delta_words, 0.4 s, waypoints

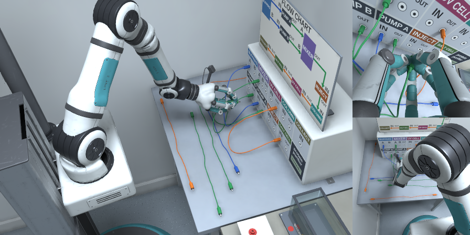R 107 1012 1033, 89 44 5, -11 33 -94, 7, tips 0 -12 144, 12 -4 144, 7 8 143, -6 10 143, -11 -4 143. Camera 1170, -7 72 69, 99 10 0

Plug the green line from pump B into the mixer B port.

R right 59 up 8 away 49 tipnear 1 ccw 10 tipright 9 close 2t500516489i477507482m485481482r512481484l523508482
